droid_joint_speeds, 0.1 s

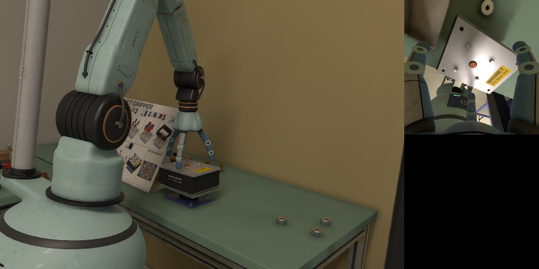R joints -16 14 123 -5 36 110, 362 106 134, 0 -1 -100, -1 -100 1, 142, tips 0 -82 147, 71 41 147, -71 40 147. Torso joints 268. Base. Camera -478 -728 472, 72 66 -22, 68 -73 5

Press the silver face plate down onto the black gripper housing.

[0.04, 0.11, 0.04, 0.03, -0.17, -0.07, 0.00, 0.000, 0.000, 0.000, 0.000, 0.000, 0.000, 0.000, 0.000, 0.000, 0.000, 0.000, 0.000, 0.00]
